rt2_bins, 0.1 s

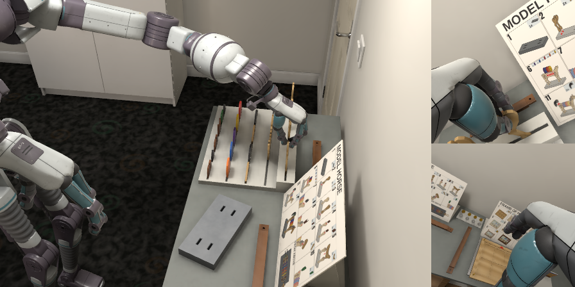R 600 -479 532, 0 0 -100, 100 0 0, 119, tips 21 -14 152, 30 130 154, 6 130 155. L 891 259 162, 4 0 -100, -99 -15 -4, 3, tips 22 -43 153, 34 -67 155, 9 -67 154. Base. Camera 1032 -919 1152, -24 72 -65, 95 30 -2

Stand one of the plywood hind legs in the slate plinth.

0 128 128 128 128 128 128 0 128 128 128 128 128 128 128 128 128 128 128 128 128 128 128 255 129 122 125 127 131 126 128 131 126 128 128 128
